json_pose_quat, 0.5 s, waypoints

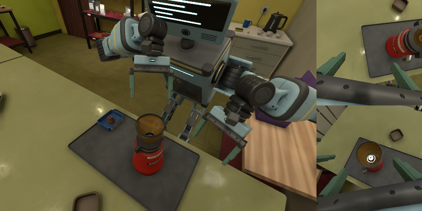R 511 78 328, 44 36 -82, 64 -77 1, 110. L 495 310 232, 43 -12 -89, -28 -96 0, 110. Base. Camera 821 310 633, -62 -40 -67, -60 80 7
{"right": {"position": [0.511, 0.078, 0.328], "rotation": [0.100, -0.896, -0.327, -0.284], "gripper": 0.110}, "left": {"position": [0.495, 0.310, 0.232], "rotation": [0.031, 0.963, -0.140, 0.228], "gripper": 0.110}, "base": [0.000, 0.000, 0.000]}

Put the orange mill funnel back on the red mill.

{"done": true}
